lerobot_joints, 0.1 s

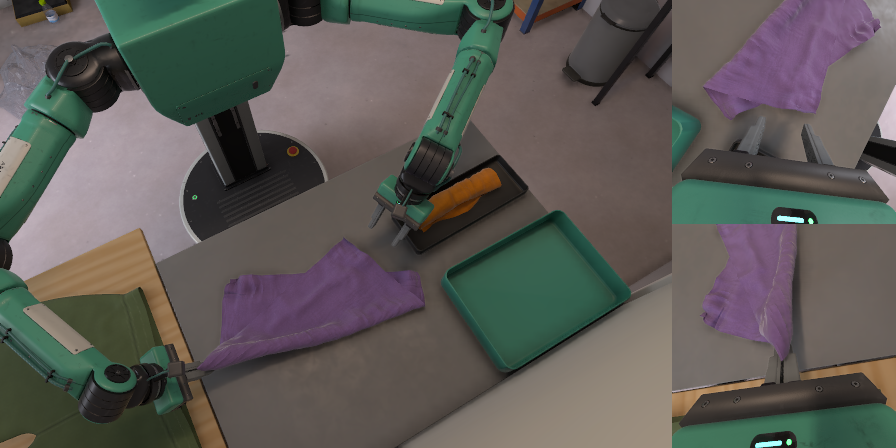R joints 76 54 -79 81 114 -74 -67, 658 -299 827, 0 57 -82, 100 -3 -2, 2. L joints 91 49 -94 105 101 -63 -15, 593 161 867, 8 -42 -90, -93 -36 8, 54. Torso joints 515. Base. Camera 899 -113 1767, -38 19 -91, 49 87 -2
{"right_j1.pos": 75.7, "right_j2.pos": 54.0, "right_j3.pos": -79.1, "right_j4.pos": 80.6, "right_j5.pos": 114.5, "right_j6.pos": -73.7, "right_j7.pos": -67.5, "right_grip.pos": 2, "left_j1.pos": 91.4, "left_j2.pos": 49.5, "left_j3.pos": -94.4, "left_j4.pos": 104.7, "left_j5.pos": 101.0, "left_j6.pos": -63.4, "left_j7.pos": -15.4, "left_grip.pos": 49, "t1.pos": 514.5, "forward.pos": 0.0, "left.pos": 0.0, "turn_left.pos": 0.0}

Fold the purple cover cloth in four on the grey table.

{"right_j1.pos": 75.6, "right_j2.pos": 54.1, "right_j3.pos": -79.1, "right_j4.pos": 80.7, "right_j5.pos": 114.4, "right_j6.pos": -73.6, "right_j7.pos": -67.5, "right_grip.pos": 0, "left_j1.pos": 94.5, "left_j2.pos": 45.2, "left_j3.pos": -99.6, "left_j4.pos": 108.1, "left_j5.pos": 93.9, "left_j6.pos": -65.0, "left_j7.pos": 10.2, "left_grip.pos": 49, "t1.pos": 514.8, "forward.pos": 0.0, "left.pos": 0.0, "turn_left.pos": 0.0}
